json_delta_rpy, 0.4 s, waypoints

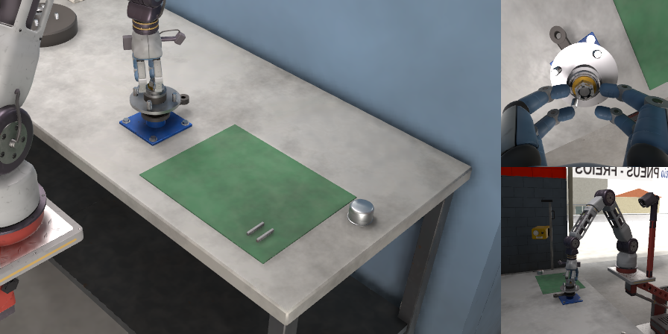R 751 159 113, 0 0 -100, -53 -85 0, 38, tips 18 -26 131, 18 28 131, -18 22 131, -18 -22 130. Base. Camera -210 -1051 1049, 59 53 -61, 70 -72 5

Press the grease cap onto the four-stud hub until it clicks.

{"arm": {"position": {"x": -0.1, "y": -1.7, "z": 16.0}, "rotation": {"roll": 0.3, "pitch": -1.1, "yaw": 0.0}, "grip": 0.33, "thumb": {"thumb_x": 0.0, "thumb_y": -3.4, "thumb_z": -0.9}, "index": {"index_x": 0.0, "index_y": 1.8, "index_z": 0.0}, "middle": {"middle_x": 0.0, "middle_y": 7.5, "middle_z": 0.1}, "ring": {"ring_x": 0.0, "ring_y": -7.6, "ring_z": 0.1}}}
